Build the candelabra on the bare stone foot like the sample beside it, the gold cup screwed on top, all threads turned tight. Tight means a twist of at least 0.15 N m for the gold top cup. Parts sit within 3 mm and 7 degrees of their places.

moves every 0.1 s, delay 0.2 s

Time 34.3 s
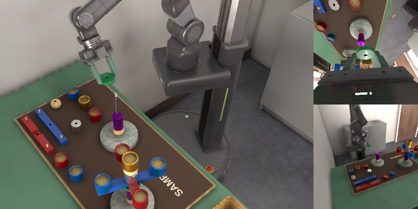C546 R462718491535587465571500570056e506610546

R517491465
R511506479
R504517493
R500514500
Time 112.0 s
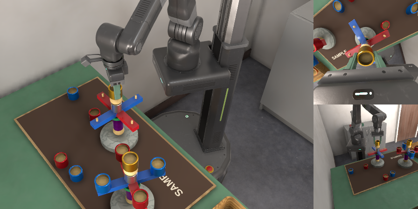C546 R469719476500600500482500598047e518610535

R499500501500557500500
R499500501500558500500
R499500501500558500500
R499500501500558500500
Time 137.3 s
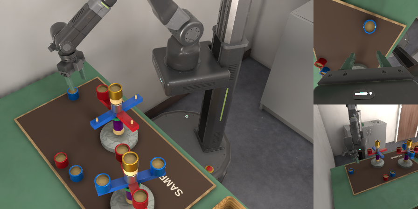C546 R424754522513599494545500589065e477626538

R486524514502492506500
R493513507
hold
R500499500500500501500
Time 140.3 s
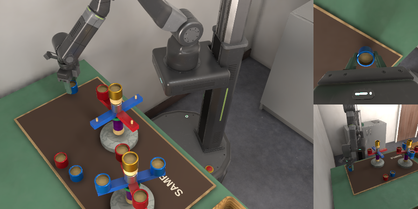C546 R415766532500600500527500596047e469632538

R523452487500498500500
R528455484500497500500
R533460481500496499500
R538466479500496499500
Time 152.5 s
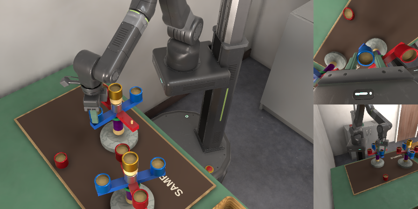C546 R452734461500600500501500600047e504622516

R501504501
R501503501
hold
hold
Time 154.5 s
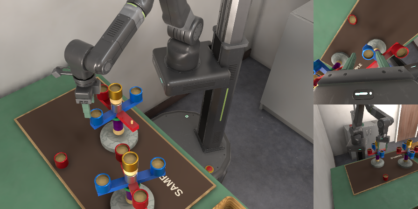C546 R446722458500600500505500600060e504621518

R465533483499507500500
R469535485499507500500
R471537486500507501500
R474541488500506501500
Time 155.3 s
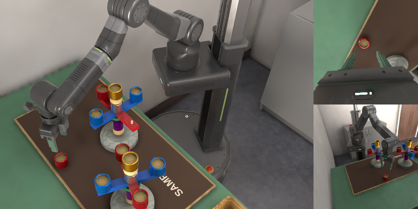C546 R419754445500600500525500597065e482648498

R498527499
R500513501500500501500
R501503501
hold
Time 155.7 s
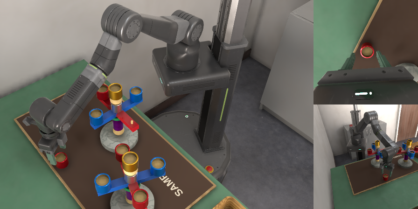C546 R416769443501600500527500596065e476659493

hold
R502508503
R503518505
R502522504
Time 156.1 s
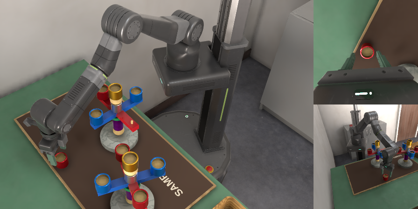C546 R416769443500600500527500596065e476659493

R501520501
R500512501
R501503501
hold
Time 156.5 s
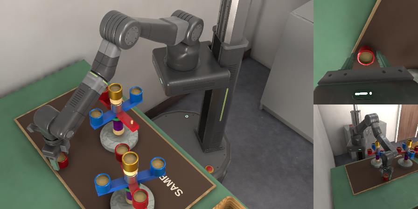C546 R417779444500600500527500596065e475663491

R501498501500500500460
R500499501500500500460
R500499501500500500460
R501499501500500500460
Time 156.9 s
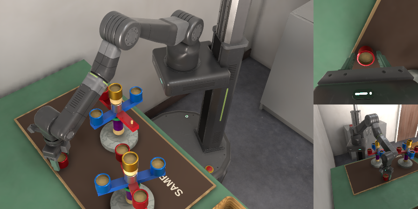C546 R417779444500600500527500596065e475664491

R501499501500500500490
R501499501500500500490
R500499501499500500490
hold
hold
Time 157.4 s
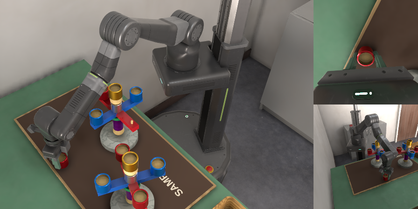C546 R417779444500600500527500596047e475664491

hold
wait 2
R501483501
R501467501
R502455501
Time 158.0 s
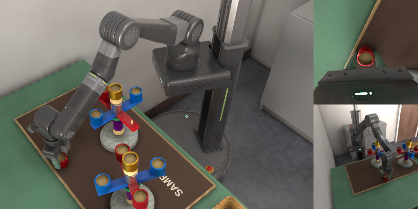C546 R417779444500600500527500596047e475664491

R502450501
R505446502
R509446503
R514448504
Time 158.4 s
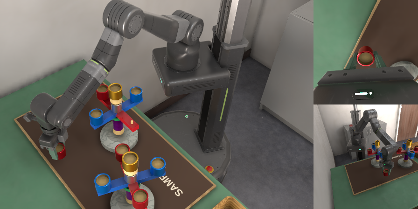C546 R417761444500600499527501596047e478654496

R518451505
R525454507
R530456508
R536461509
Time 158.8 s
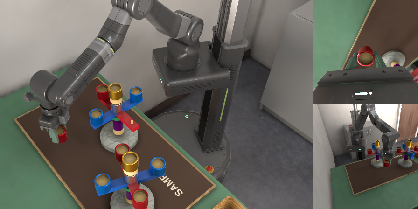C546 R423739446500600499527501596047e486641502

R541467510
R545473511
R547478511
R549481511
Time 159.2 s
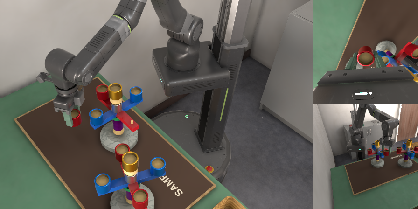C546 R438722449500600499527501596047e498627511

R550483512
R550485512
R550488512
R547500511
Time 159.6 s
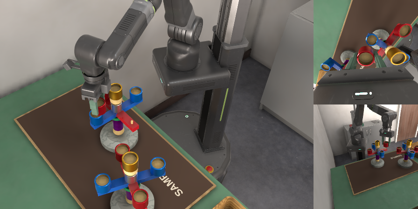C546 R459713454500600499527501596047e512617521

R541516510
R526533507
R511543503
R503540501
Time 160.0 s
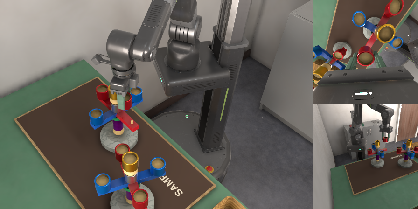C546 R480714458500600500527500596047e522612529

R501529501500500500500
R500514502
hold
hold
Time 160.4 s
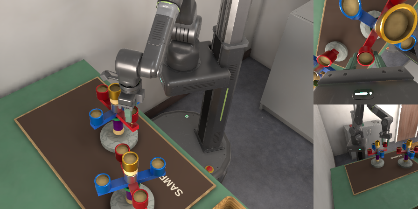C546 R483730459500600500527500596047e520615522

R500500501
hold
R501501501
R501503501
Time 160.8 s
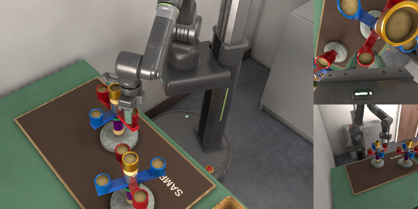C546 R483732459500600500527500596047e520615521

R501504501
R501504501
R500504501
R500504501
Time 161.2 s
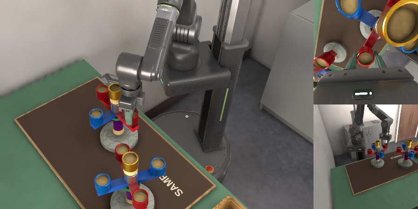C546 R483733459500600500527500596047e520616521

R500504501
R500504501
R500504501
R500503501
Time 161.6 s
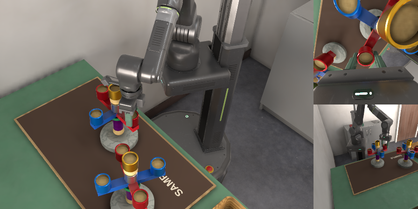C546 R483735459500600500527500596047e520616519

R500502501
hold
hold
R501500501500500500513
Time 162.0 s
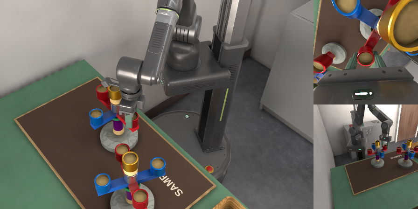C546 R483737459500600500527500596047e519617518

hold
hold
R500500501
hold
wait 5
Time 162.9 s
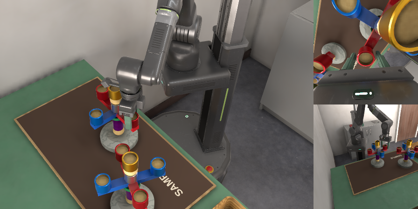C546 R483737459500600500527500596060e519617518

R500492501
R501479501
R502466499
R505458496
R509455492
R512456488
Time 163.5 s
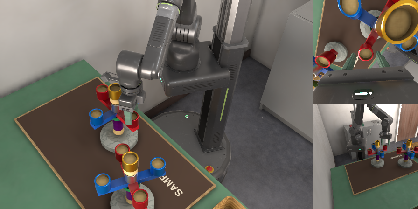C546 R483729458500600500527500596060e521614523

R513463487
R510472489
R506483494
R503493498
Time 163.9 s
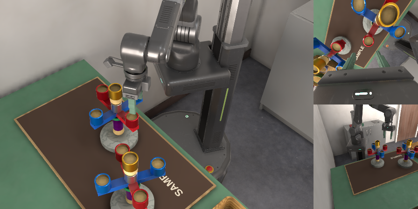C546 R488710453500600500527500596060e525612529

hold
hold
hold
hold
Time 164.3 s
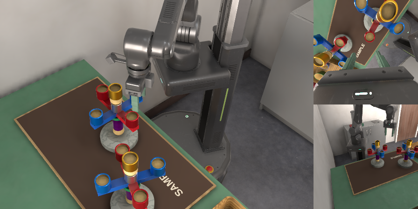C546 R490706451500600500527500596060e526611529

hold
R499500501
hold
hold
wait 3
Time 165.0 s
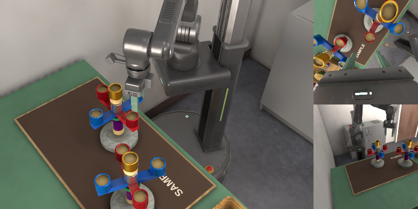C546 R490706451500600500527500596060e526611529

hold
hold
hold
hold
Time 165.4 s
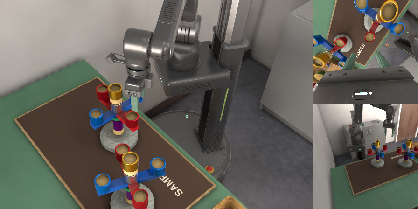C546 R490706451500600500527500596060e526611529

hold
hold
hold
hold
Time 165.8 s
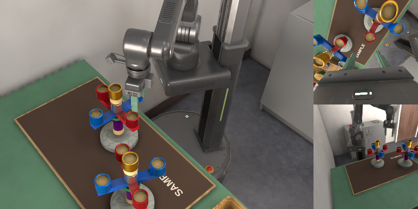C546 R490706451500600500527500596060e526611529

done
